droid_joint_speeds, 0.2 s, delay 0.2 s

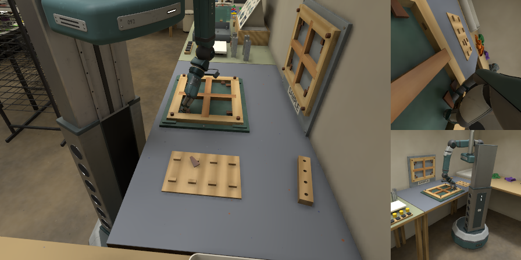R joints -90 85 89 49 144, 55 283 827, -35 -18 -92, 46 -89 0, 13, tips 15 27 124, 16 66 125, 7 43 75. Torso joints 900. Base. Camera 572 -390 1366, -45 65 -62, 82 57 1

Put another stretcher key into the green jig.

[-0.03, 0.01, -0.08, 0.05, 0.05, 0.87, 0.000, 0.000, 0.000, 0.000, 0.000, 0.000, 0.000, 0.000, 0.000, 0.000, 0.000, 0.000, 0.00]
